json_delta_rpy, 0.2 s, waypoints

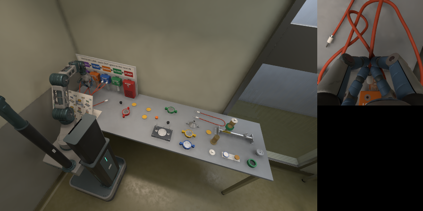R 246 -571 173, 0 -8 -100, 72 -69 6, 9, tips 0 -14 158, 15 0 157, 0 14 159, -15 0 157. Base. Camera -715 339 1183, 14 -65 -75, -96 -28 6

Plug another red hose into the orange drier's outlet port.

{"arm": {"position": {"x": -4.6, "y": -21.9, "z": 1.9}, "rotation": {"roll": 0.7, "pitch": 0.1, "yaw": 0.0}, "grip": 0.00, "thumb": {"thumb_x": 0.0, "thumb_y": 13.1, "thumb_z": -6.6}, "index": {"index_x": -17.1, "index_y": 0.0, "index_z": -9.1}, "middle": {"middle_x": 0.0, "middle_y": -20.1, "middle_z": -11.5}, "ring": {"ring_x": 17.1, "ring_y": 0.0, "ring_z": -9.0}}}
